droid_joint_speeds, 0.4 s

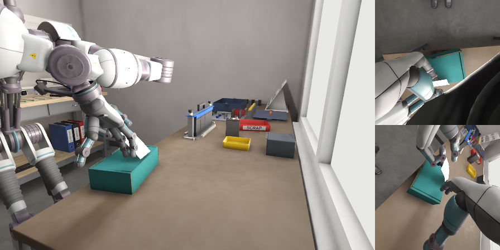R joints 124 40 -113 105 101 -48 -43, 683 -71 131, 22 -21 -95, -13 96 -24, 119, tips 21 -29 142, 30 145 144, 5 146 144. L joints 101 32 -89 128 52 -104 -50, 591 72 168, 76 47 -44, 28 37 89, 12, tips 21 -36 153, 23 -81 156, 9 -54 93. Torso joints 471. Base. Camera 1137 -409 364, -50 83 -26, 86 52 0

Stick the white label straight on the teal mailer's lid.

[0.00, 0.00, 0.00, 0.00, 0.00, 0.00, -0.01, 0.00, 0.000, 0.000, 0.000, 0.000, 0.000, 0.000, 0.000, 0.000, 0.000, -0.11, -0.07, -0.11, 0.01, -0.15, 0.00, 0.11, 0.90, 0.000, 0.000, 0.000, 0.002, 0.002, -0.002, 0.000, 0.000, 0.000, 0.000, 0.000, 0.000, 0.000]
